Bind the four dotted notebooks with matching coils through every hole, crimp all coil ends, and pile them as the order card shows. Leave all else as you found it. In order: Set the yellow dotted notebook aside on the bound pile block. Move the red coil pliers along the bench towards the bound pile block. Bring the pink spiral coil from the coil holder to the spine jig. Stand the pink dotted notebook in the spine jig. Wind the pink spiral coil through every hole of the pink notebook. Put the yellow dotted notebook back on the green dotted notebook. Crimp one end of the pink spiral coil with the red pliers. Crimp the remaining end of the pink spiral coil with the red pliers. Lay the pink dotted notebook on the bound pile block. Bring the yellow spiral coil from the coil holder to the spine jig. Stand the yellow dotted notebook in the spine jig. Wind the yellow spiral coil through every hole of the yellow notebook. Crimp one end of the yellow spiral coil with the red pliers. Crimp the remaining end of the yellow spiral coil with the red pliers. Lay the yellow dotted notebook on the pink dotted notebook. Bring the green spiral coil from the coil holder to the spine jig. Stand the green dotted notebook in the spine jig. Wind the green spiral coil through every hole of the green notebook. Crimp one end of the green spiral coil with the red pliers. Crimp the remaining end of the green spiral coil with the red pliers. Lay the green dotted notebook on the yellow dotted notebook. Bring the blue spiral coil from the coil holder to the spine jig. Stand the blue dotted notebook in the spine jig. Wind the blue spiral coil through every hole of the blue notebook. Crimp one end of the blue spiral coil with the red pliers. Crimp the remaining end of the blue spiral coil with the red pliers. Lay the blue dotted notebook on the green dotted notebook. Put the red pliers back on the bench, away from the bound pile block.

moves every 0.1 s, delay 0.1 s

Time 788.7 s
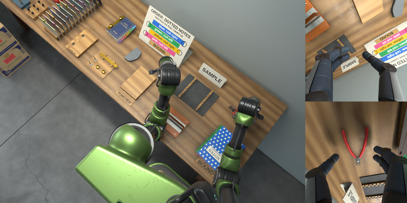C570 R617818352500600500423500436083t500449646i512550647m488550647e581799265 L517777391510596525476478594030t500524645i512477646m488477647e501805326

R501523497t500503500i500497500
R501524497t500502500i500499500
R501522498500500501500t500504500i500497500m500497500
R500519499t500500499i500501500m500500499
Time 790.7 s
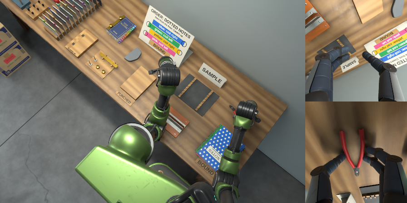C570 R617830351498600499424498435031t500475643i512525645m488523646e580801262 L517777391510596525476478594030t500524645i512477646m488477647e500805326

Rt500518494i500483495m500479493
Ri500482495
hold
Ri500484496
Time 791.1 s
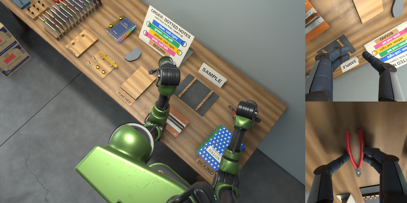C570 R617830351498600499424498435029t500476643i512523645m488522646e580801262 L517777391510596525476478594030t500524645i512477646m488477647e500805326

hold
hold
R500487499
R500475499
R500464499501503502500
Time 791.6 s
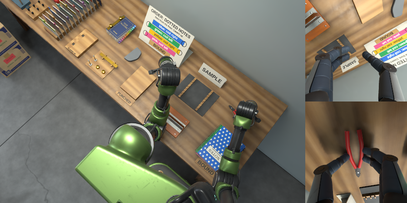C570 R617828351498600499424498435029t500476644i512523646m488522646e581801263 L517777391510596525476478594030t500524645i512477646m488477647e500805326

R500464499502506504500
R501472501506514509500
R502483502510522514500
R503492503512528517500
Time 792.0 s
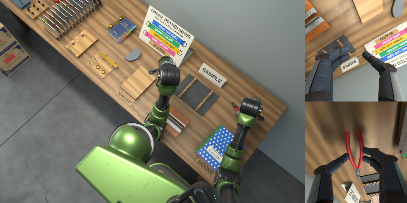C570 R617817352492600504418496442029t500476644i512523646m488522646e583798265 L517777391510596525476478594030t500524645i512477646m488477647e500805326

R503495503513531518500
R503496503513531519500i500484494m500481494
R503496503513532519500
R503495503512532519500
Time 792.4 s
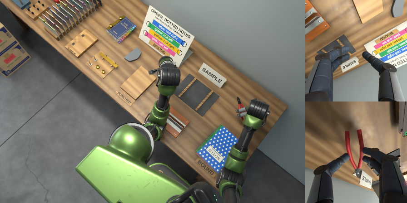C570 R618816354476594524405483472029t500476644i512523646m488522646e586799263 L517777391510596525476478594030t500524645i512477646m488477647e500805326

R502496503511532519500
R502495503511532519500
R502495504510532519500
R502495504510532519500
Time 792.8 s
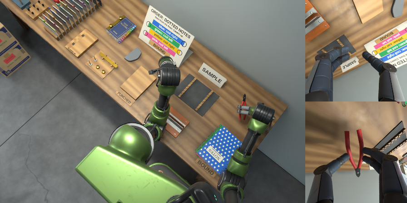C570 R618814356469583546407464504029t500476644i512523645m488522646e587801260 L517777391510596525476478594030t500524645i512477646m488477647e500805326

R502495504509532519500
R501496504509533519500
R502494505508533520500
R502495505507533520500
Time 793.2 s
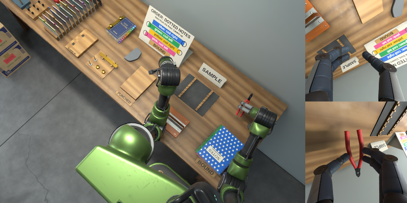C570 R619813358474571565424443532029t500476644i512523645m488522646e587802257 L517777391510596525476478594030t500524645i512477646m488477647e500805326

R502495505507533520500
R501495505506533520500
R501495505506533520500
R501494506505533520500
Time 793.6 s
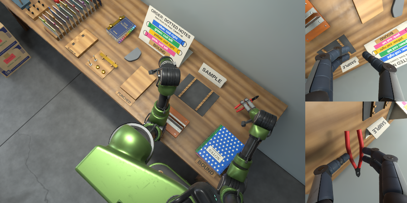C570 R620811360486561578456425550029t500476644i512523645m488522646e586803256 L517777391510596525476478594030t500524645i512477646m488477647e500805326

R501495506505533520500
R501495506505533520500
R501496506504533520500
R501496507504533520500
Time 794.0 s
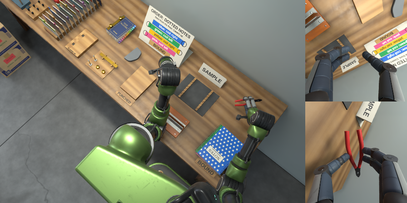C570 R620809363504555584495417555029t500476644i512523645m488522646e585803256 L517777391510596525476478594030t500524645i512477646m488477647e500805326

R501496507503533521500
R501497507502532521500
R501497506502532521500
R501498506501532521500
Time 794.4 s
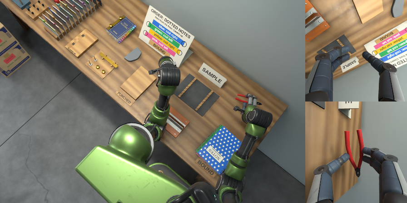C570 R621808366522556580535419547029t500476644i512523645m488522646e585802259 L517777391510596525476477594030t500524645i512477646m488477647e500805326

R501498506501533521500
R501498507501533522500t500518494i500483493
R501500507500533522500
R501501507500532522500
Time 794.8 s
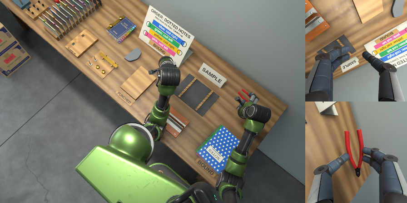C570 R622808368536562569568431526029t500475644i512522645m488521646e585800263 L517777391510596525476477594030t500524645i512477646m488477647e500805326

R501501506499532522500
R501502506498531522500
R501502506498531523500
R500504506497531523500
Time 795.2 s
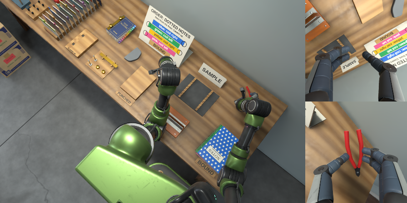C570 R622809370542574553588452498029t500475644i512522645m488521646e586796268 L517777391510596525476477594030t500524645i512477646m488477647e500805326

R501505506496531523500
R501506506494530523500
R501507505492530524500
R501507505490529524500
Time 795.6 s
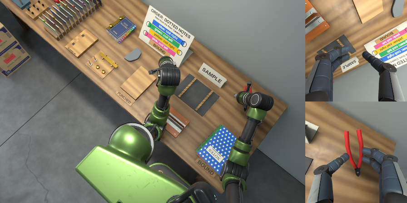C570 R623812372536587534591475468029t500475644i512522645m488521646e589790273 L517777391510596525476477594030t500524645i512477646m488477647e500805326

R501508504489529524500
R501509504488528524500
R501509504488527524500
R501508503489523521500
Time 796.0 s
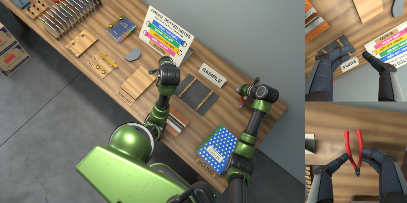C570 R622815374518598512580493441029t500475644i512522645m488521646e595781280 L517777391510596525476477594030t500524645i512477646m488477647e500805326

R501507502491518517500
R501504500494512511500
hold
hold
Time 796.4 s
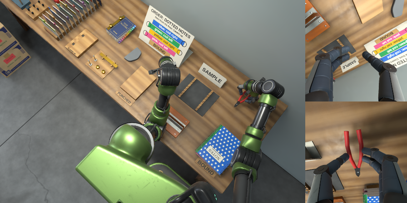C570 R622818375500600500567500426029t500475644i512522645m488521646e598775284 L517777391510596525476478594030t500524645i512477646m488477647e500805326

hold
R499499499
hold
hold
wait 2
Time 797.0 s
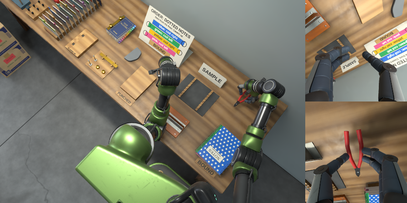C570 R622818375500600500566500425029t500475644i512522645m488521646e598775284 L517777391510596525476478594030t500524645i512477646m488477647e500805326

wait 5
R500510498
R500520498
R500525498
R500522499500500499500
R500518499
